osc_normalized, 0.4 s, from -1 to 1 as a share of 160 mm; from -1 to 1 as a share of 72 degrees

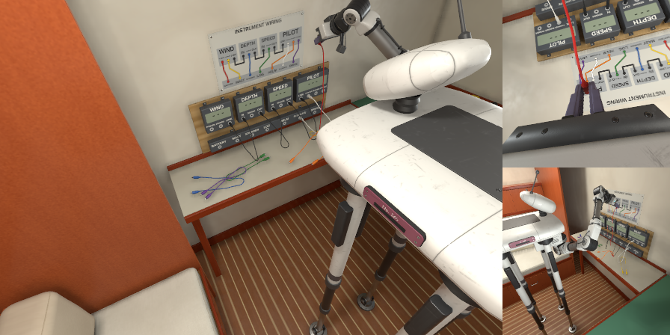R 721 -153 1329, 81 1 -59, -1 100 1, 12. Base. Camera -188 524 1705, 69 -24 -68, -42 -90 -11

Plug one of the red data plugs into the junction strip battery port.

[-0.001, -0.014, 0.165, 0.000, -0.028, 0.001, 1.00, 0.000, 0.000, 0.000]
